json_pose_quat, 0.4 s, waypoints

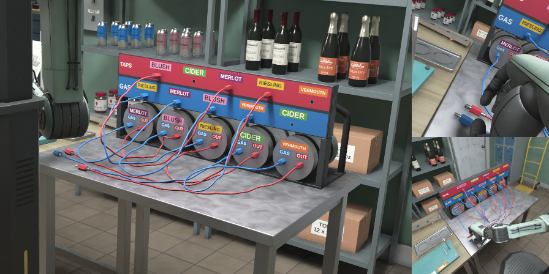R 369 324 80, 22 23 -95, 97 -11 20, 13, tips 22 33 128, 23 78 130, 8 53 89, -14 48 79. Base. Camera -859 -987 558, 82 51 -25, 54 -84 7
{"arm": {"position": [0.369, 0.324, 0.080], "rotation": [0.010, -0.729, -0.665, -0.160], "gripper": 0.013, "thumb": [0.022, 0.033, 0.128], "index": [0.023, 0.078, 0.130], "middle": [0.008, 0.053, 0.089], "ring": [-0.014, 0.048, 0.079]}, "base": [0.000, 0.000, 0.000]}

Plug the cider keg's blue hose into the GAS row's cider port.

{"arm": {"position": [0.376, 0.323, 0.023], "rotation": [0.015, -0.702, -0.693, -0.167], "thumb": [0.022, 0.034, 0.129], "middle": [0.008, 0.053, 0.090], "ring": [-0.014, 0.049, 0.080]}}
